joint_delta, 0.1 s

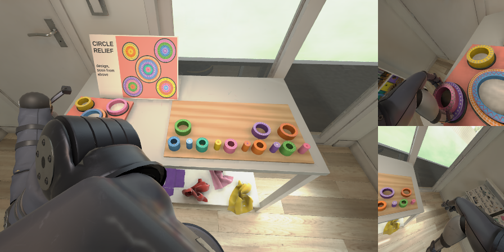R joints 91 35 -64 117 -115 105 -108, 499 -100 348, 0 0 -100, 100 0 0, 96, tips 15 -12 123, 21 106 124, 4 106 125, -13 107 122, -28 104 102. L joints -41 20 84 99 20 -80 42, -34 741 62, 0 1 -100, 33 -94 -1, 67, tips 15 -5 125, 24 -88 126, 6 -87 125, -11 -43 56, -22 -42 51. Torso joints 706. Base. Head 49 52. Camera 100 57 610, 40 47 -79, 75 -66 0

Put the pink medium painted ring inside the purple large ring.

L503498495496496506500486t500498500i500501500m500501500r500500500l501500500 B500500500
